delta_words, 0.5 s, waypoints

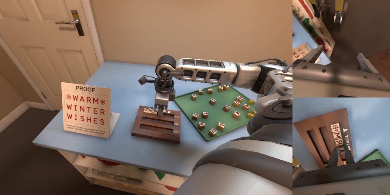R 63 423 371, 0 100 0, 20 0 98, 21. L -298 197 -5, 0 100 0, -79 0 -61, 110. Base. Head -37 43. Camera 474, 0 68 73, 100 0 0

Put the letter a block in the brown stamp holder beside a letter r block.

R left 3 down 12 away 1 close 9 B500500500
